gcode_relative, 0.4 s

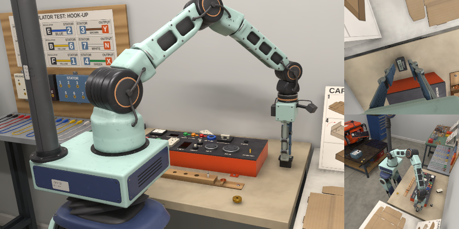R 517 -338 55, 0 0 -100, -100 0 0, 46. Base. Camera -700 -516 560, 86 43 -28, 43 -90 -6

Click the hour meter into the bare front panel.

G91 G1 X0.1 Y0.1 Z-6.1 A0.0 B0.0 C0.0 S16.6
